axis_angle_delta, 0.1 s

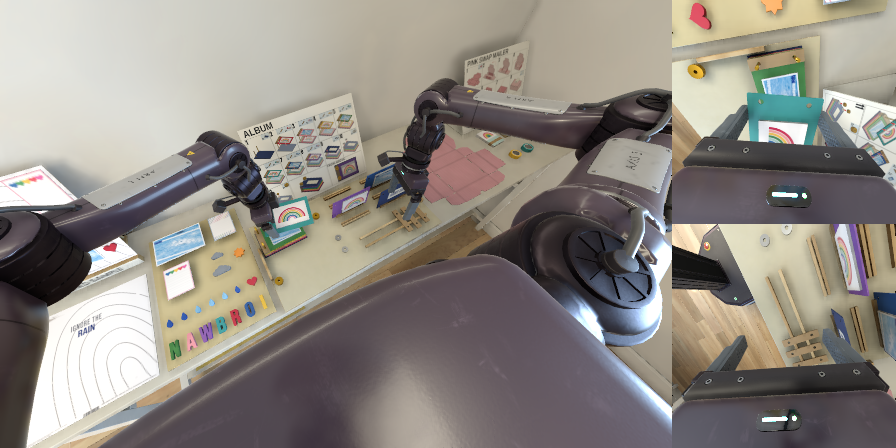R 372 -413 161, -11 17 -98, 93 -33 -16, 110. L 534 -61 127, 8 -12 -99, 96 -24 11, 99. Base. Head -31 58. Camera 116 -38 699, 45 -27 -85, -51 -86 0

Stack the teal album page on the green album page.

right position: -0.9 -3.4 -1.7; rotation: -0.38 -0.35 0.85 13.8
left position: 0.4 1.5 -1.2; rotation: 0.38 0.35 0.86 12.8; gripper: 8.8
base: 0.0 0.0 0.0
